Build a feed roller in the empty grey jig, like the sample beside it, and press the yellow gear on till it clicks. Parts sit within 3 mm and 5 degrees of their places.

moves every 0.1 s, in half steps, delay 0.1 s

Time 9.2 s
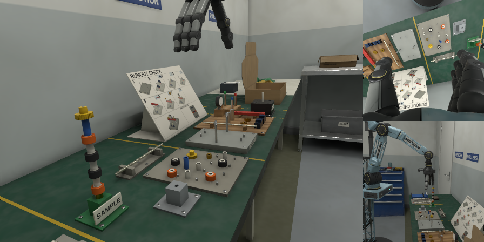C516 R515489420500600499427500431152t500408676i530590678m500590678r470590678e591366352

hold
Ri500503499r500503499
Ri500513494r500513494
Ri500520490r500520490
Ri500528483r500528483
Ri500522485r500522485
Ri500512491r500512491
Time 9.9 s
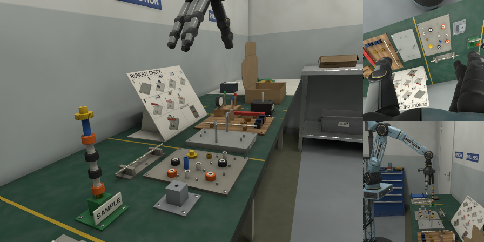C516 R515489420500600499427500431152t500407676i530615665m500590678r470615665e591366352

Ri500506495r500506495
Ri500503497r500503497
hold
R492508498500504500500t500504500m500497500
R480518495500512500500t500507500m500493500
R459538492500526500500t500510500m500490500
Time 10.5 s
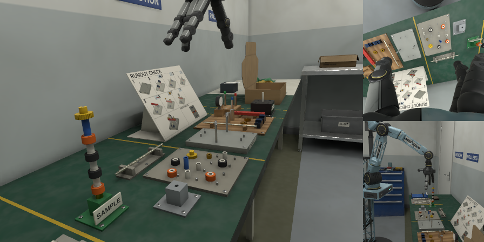C516 R515490420500600499427500432152t500408676i530621660m500589678r470621660e591366352

R440554488500538500500t500510500m500490500
R422570484500546500500t500510499m500490499
R413578482502552501500t500508499m500490499
R410582481502556501500t500507500m500490500
R407582482502556501500t500506500m500490500
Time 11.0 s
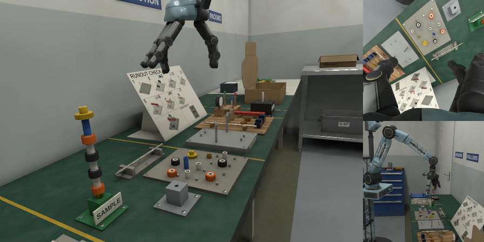C516 R499505417501600499408500461126t500423676i530621660m500573678r470621660e579372361

R407584482502556501500t500507500m500494500
R409582483502554501500t500508500m500495500
R412580482501554503500t500508500m500495500
R412580482501554503500t500501500m500498500
R417576484502552501500t500504500i500502498m500487500r500502498
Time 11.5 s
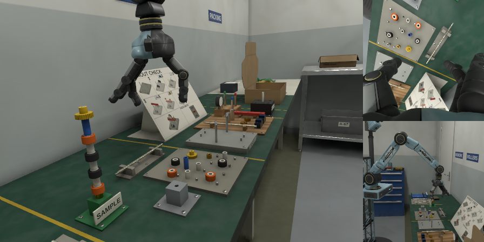C516 R475526412501600499401501510106t500433676i530621660m500562678r470621660e555385368

R423568485502546501500t500498500i500504497m500499500r500504497
R441552489503536503500t500502499
R459536492503524503500t500501500m500501500
R478518494501514503500t500505500m500502500
R492508498
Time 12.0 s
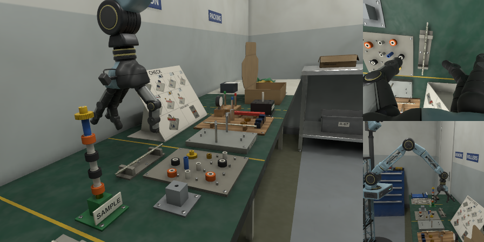C516 R458542408501600500411501546101t500434676i530624658m500559678r470624658e537397368

Rt500503500
hold
hold
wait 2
R502506501t500501500m500498500
R503514503t500504500m500495500
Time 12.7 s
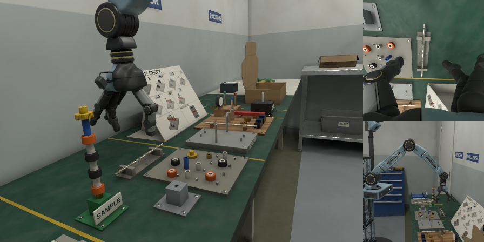C516 R457543408501600500412500548098t500438676i530625657m500559678r470625657e536398368

R504524506
R505530509t500504500m500495500
R506536511t500503500m500495500
R506538511m500495500
R506538511t500503500m500495500
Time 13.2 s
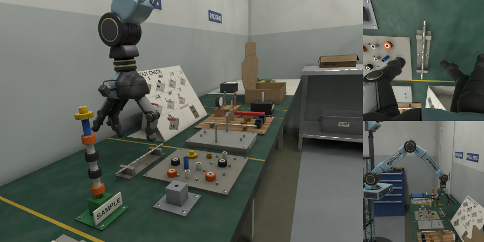C516 R458549409501600500412501548088t500442676i530625657m500553678r470625657e534401370

R505538509t500503500m500495500
R507538510t500503500m500495498
R505538509t500504500m500495496
R505534509t500505500m500495494
R504534506m500495493
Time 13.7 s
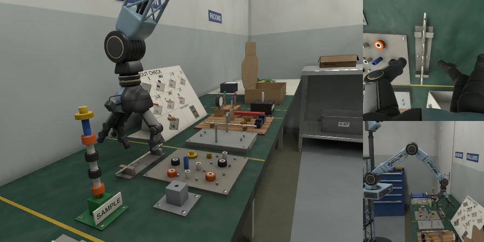C516 R459559412501600500412501548077t500445676i530625657m500545676r470625657e531407374

R502530505t500505500m500496493
R501530503499498502500t500505498m500496493
R502528501t500505496m500496492
R502524501500500500500t500505494m500496493
R500518500t500505492m500496495
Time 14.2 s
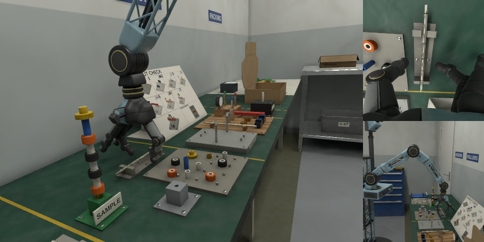C516 R460568413500600499412500547061t500452675i530625657m500537665r470625657e529412377

R498514499t500505492m500495498
Rt500505491
Rt500504493m500495500
Rt500503494m500495500
Rt500503496m500495500
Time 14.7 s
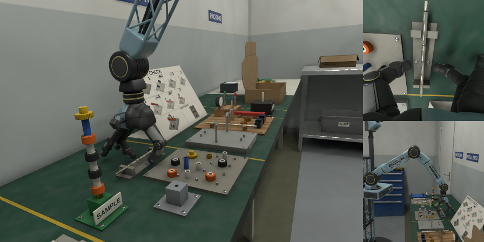C516 R460571413500600500412501547046t500462662i530625657m500531660r470625657e528414377

Rt500503498m500495500
Rt500503500m500495500
Rt500503500m500495500
Rm500495500
Rt500505500m500495500
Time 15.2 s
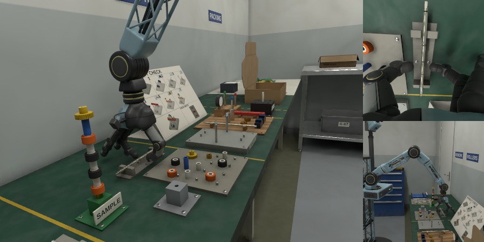C516 R460570413500600500412500547034t500466658i530625657m500523660r470625657e528414377

Rt500506500m500495500
Rt500506500m500495500
Rt500506500m500495500
Rt500505500m500495500
Rt500505500m500495500
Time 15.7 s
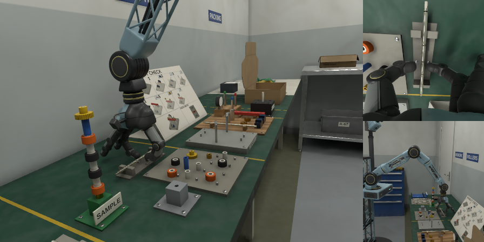C516 R460570413500600500412500547019t500473658i530625657m500515660r470625657e528414377

Rt500505500m500495500
Rt500506500m500495500
Rt500506499m500495500
Rt500506499m500500499
Rt500506499
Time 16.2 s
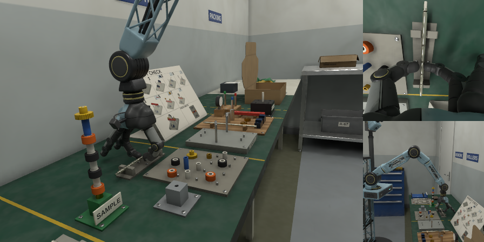C516 R460570413500600500412500547007t500480659i530625657m500510661r470625657e528414377

Rm500501499
R502496501t500500499m500499500
R500478500t500503498i500497503m500491496r500497503
R501456498499500502500t500507495i500493506m500485491r500493506
R503434493495502506500t500511494i500493506m500482489r500493506
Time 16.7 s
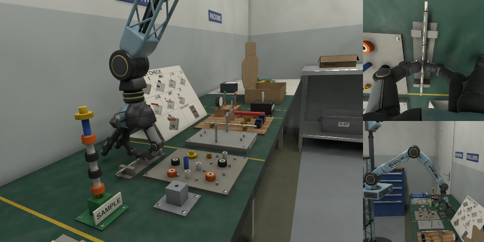C516 R460568413500600500412500547000t500485657i530624658m500507659r470624658e529411376

R511426485489504510500t500510495i500492506m500486492r500492506
R520432470478508519500i500492506m500486492r500492506e579448521
R529444456470512528500t500510495i500492506r500492506e591452531
R533454451465514532500i500492505m500485491r500492505e597460538
R533458451464514534500i500492505r500492505e601470544
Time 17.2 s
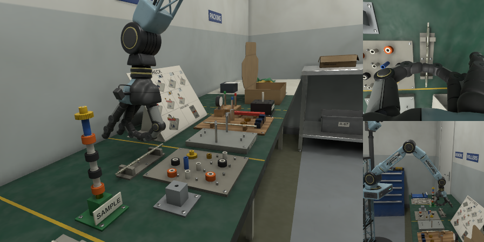C516 R463553407487598487415496552000t500487656i530612667m500504657r470612667e544400379

R531460452464512534500t500507497i500492505m500489494r500492505e601480548
R531462452464512534500t500503498i500492505m500495497r500492505e600490550
R529460452464514534500t500499500i500492505m500501500r500492505e597496551
R530462450464514534500t500498500i500496502m500501501r500496502e596504550
R530460448464512534500i500503498m500501500r500503498e592512549
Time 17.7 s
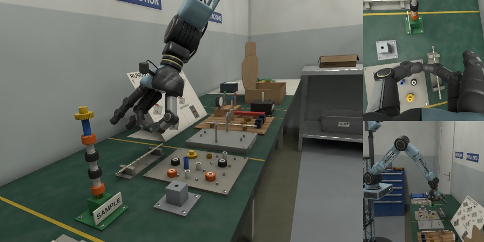C516 R470542394457583464424489564000t500486657i530600674m500505658r470600674e568395389

R533460447462512535500i500507495r500507495e588520549
R532460444460514539500t500504498i500509495m500495497r500509495e578524547
R532462444460514539500t500508496i500504497m500488493r500504497e577536553
R533466443460514539500t500511494i500497501m500485490r500497501e586556566
R535468443460514539500t500507496i500492504m500490494r500492504
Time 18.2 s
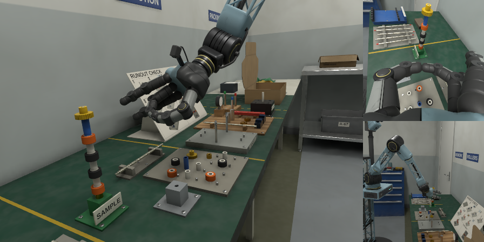C516 R478529378429548449437490577000t500486656i530606671m500504657r470606671e593401403

R535470443460514539500t500502499i500491504m500496498r500491504
R530472443461514537500t500498501i500491504m500502501r500491504
R528476449464512534500t500497500i500495502m500503501r500495502
R522482462474510528500t500498500i500504498r500504498
R513490475483506518500t500500499i500511495m500499499r500511495
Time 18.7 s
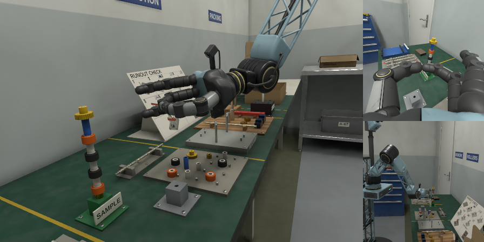C516 R485522366415510449449497586000t500485657i530595676m500507658r470595676e610420418

Rt500505497i500511495m500492495r500511495
R502500496t500510495i500504498m500485491r500504498
Ri500494503r500494503
Rt500505498i500492504m500493496r500492504
Rt500500501i500491504m500499500r500491504
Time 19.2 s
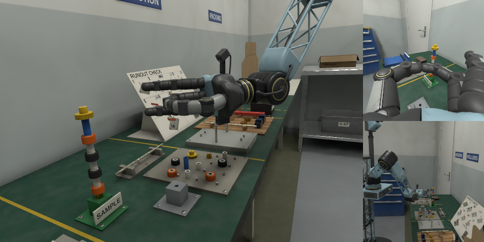C516 R487520363413500451451500587000t500487655i530602673m500504657r470602673e614428422

Rt500497501i500491504m500503502r500491504
Ri500501500r500501500
Ri500508496r500508496
Rt500503498i500513494m500496497r500513494
Rt500508496i500508496m500488493r500508496
